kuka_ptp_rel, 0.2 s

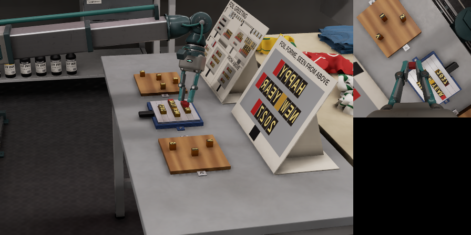R joints 2 94 211 211 -22 -107 -60, 874 -111 109, -24 -35 -91, -81 58 -1, 17. Torso joints 561. Base. Camera 482 -1742 808, 20 89 -42, 98 -21 2

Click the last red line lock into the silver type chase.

PTP_REL {A1 -6.22, A2 -1.65, A3 -10.4, A4 -10.4, A5 -11.70, A6 -0.18, A7 -7.00}
GRIP(7.1)
